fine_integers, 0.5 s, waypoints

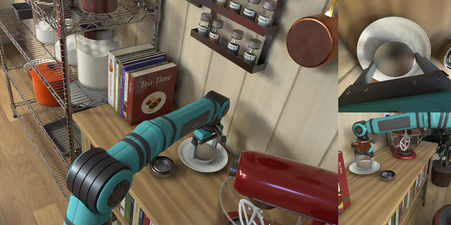R 720 -366 908, 0 0 -100, -71 71 0, 104. Camera -239 -259 1784, 80 4 -60, 14 -98 12
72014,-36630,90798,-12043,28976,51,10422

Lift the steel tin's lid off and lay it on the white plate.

72096,-36768,89597,-12039,28970,38,9821
